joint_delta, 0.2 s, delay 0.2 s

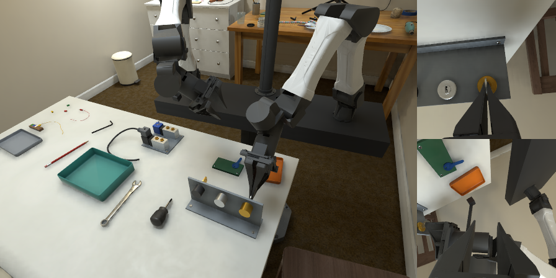R joints 23 17 93 59 38 -36, 333 -54 201, -21 77 -60, -83 19 53, 33. L joints 32 24 123 -23 114 15, 500 94 80, 86 -6 -51, 7 100 1, 1. Camera 876 172 587, -69 -35 -64, -40 92 -7

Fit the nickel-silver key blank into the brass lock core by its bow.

L500500500496500500536
